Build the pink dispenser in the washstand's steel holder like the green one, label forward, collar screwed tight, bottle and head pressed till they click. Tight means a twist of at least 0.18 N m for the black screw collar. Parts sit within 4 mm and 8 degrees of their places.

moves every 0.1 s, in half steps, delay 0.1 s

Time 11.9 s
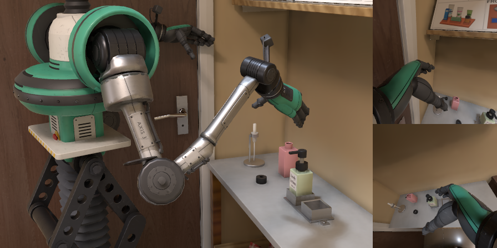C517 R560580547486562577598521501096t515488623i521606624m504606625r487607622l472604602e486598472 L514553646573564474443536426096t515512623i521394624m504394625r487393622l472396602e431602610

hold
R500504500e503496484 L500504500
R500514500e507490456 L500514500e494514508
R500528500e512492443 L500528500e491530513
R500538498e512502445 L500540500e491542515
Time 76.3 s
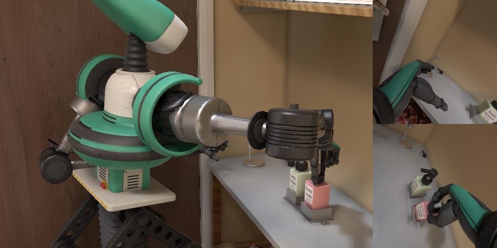C517 R591632555501600500536500593043t515518624i523575625m506576625r490540566l479539560e550568457 L527638627592531474469513406096t515512623i521394624m504394625r487393622l472396602e398630584

R502500500502414504500e530508538
R502500500500408502500
R500500500500402502500
R500498502502410502500
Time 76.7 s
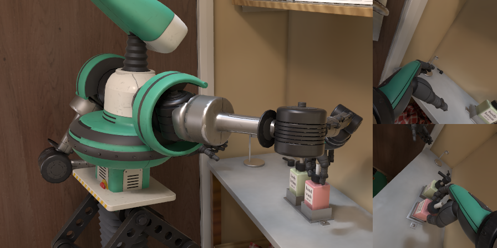C517 R591632554500600500473500596043t515518624i523575625m506576625r490540566l479539560e556569464 L527638626592531474469513406096t515512623i521394624m504394625r487393622l472396602e398630584

R500498502500426502500
R500500500500454500500
R500500500500482500500
hold
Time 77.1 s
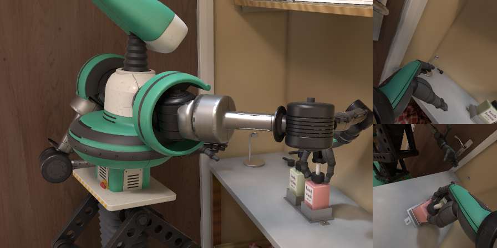C517 R591632555500600501427499568043t515518624i523575625m506576625r490540566l479539560e563570475 L527638627592531474469513406096t515512623i521394624m504394625r487393622l472396602e398630584

R500498500t500502500i500498500m500498500
Rt500505500i500495500m500495500
Rt500505500
R500500500t500505500i500495500m500495500
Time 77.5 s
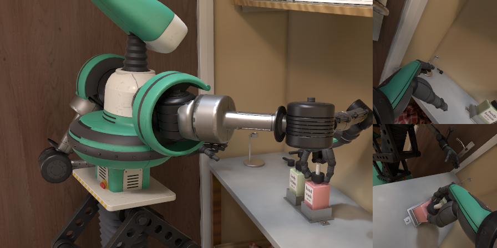C517 R591632555500600501426499567039t515520624i523573625m506574625r490540566l479539560e563570476 L527638627592531474469513406096t515512623i521394624m504394625r487393622l472396602e398630584

Rt500504500i500495500m500495500
Rt500499500i500495500m500495500
Rt500499500i500495500m500501500
Rt500506499i500498500m500498499
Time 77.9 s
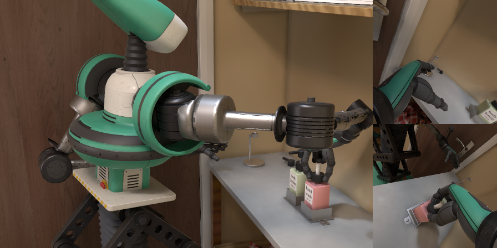C517 R591632555500600501426499567031t515522625i524567626m506569626r490540566l479539560e563570476 L527638627592531474469513406096t515512623i521394624m504394625r487393622l472396602e398630584

Rt502519495i499494498m500492497r500501498l500500498
Rt502525493i499491497m500489496r500500497
R500500500500502500500r500500497l501500497e500492500
R498500500500522500500i499490497m499488496r500500497
R498498500500550500500r500500497l501501497
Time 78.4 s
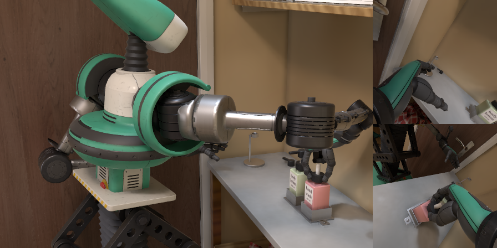C517 R591632555499600501427499568028t515525624i524566625m507569625r490540563l479539558e563570476 L527638627592531474469513406096t515512623i521394624m504394625r487393622l472396602e398630584

R500500500500576500500t503524493i498489497r500500497
R500500500500592500500t504527491i498488496m500487495r500500497l500500498
R500498500500596500500t504530490i498486496m500485495r500501497l500500498
R500500500500592500500t504530489i498485495m500484494l500500498e463496452
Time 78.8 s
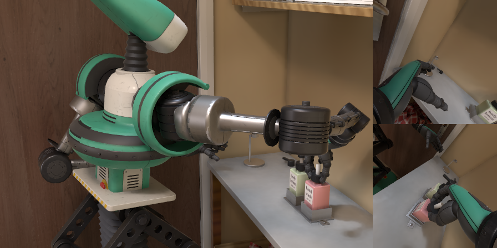C517 R591632555500600500469500595027t515525624i524566625m506569625r490540560l479540554e557570465 L527638627592531474469513406096t515512623i521394624m504394625r487393622l472396602e398630584

R500500500500588498500r500501498l500501498
R500500500500582498500
R498500500500580500500
R498500500500582500500r499501499l500501499
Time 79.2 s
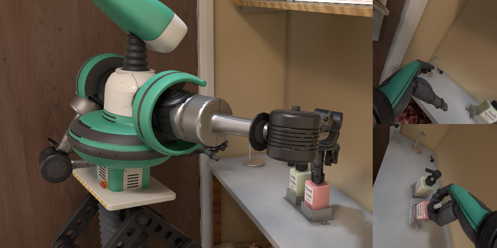C517 R591632555500600500533500594027t515526624i525566625m506569625r490541557l479541552e550570457 L527638627592531474469513406096t515512623i521394624m504394625r487393622l472396602e398630584

R500500500500584498500
R500500500500588498500
R500500500500596500500
R500500500498602500500
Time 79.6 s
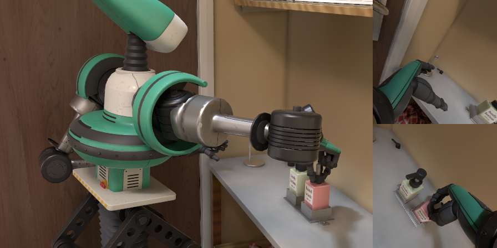C517 R591632556500600501582499557027t515526624i525566625m506569625r490542556l478542551e552570459 L527638627592531474469513406096t515512623i521394624m504394625r487393622l472396602e398630584

R500500500498604500500
R500500500498604500500e552486594
R500500500498604500500e546482601
R500500500498604502500
